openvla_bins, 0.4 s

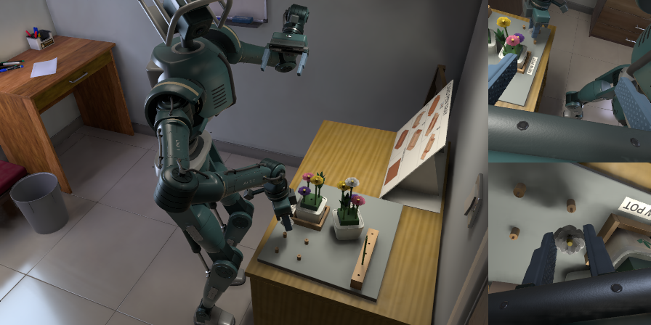R 128 178 1275, 26 74 62, -12 -61 78, 31. L 118 -298 1361, -29 92 -27, -93 -20 32, 110. Base. Camera 1026, -6 -78 -62

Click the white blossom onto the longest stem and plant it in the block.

170 110 73 130 152 146 63 128 128 128 128 128 128 255 128 128 128
